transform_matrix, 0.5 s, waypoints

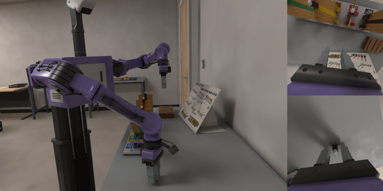R 576 -143 25, 0 0 -100, 14 -99 0, 36. L 371 338 297, 0 0 -100, -49 87 0, 38. Base. Camera 940 -719 472, -55 81 -19, 83 55 -5
right matrix: 0.990 0.141 -0.003 0.576 0.141 -0.990 0.001 -0.143 -0.003 -0.001 -1.000 0.025; gripper: 0.036
left matrix: -0.873 -0.488 0.002 0.371 -0.488 0.873 0.003 0.338 -0.003 0.002 -1.000 0.297; gripper: 0.038
base: 0.000 0.000 0.000

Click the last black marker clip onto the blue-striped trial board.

right matrix: 0.990 0.142 -0.002 0.576 0.142 -0.990 0.001 -0.142 -0.002 -0.001 -1.000 0.020; gripper: 0.000
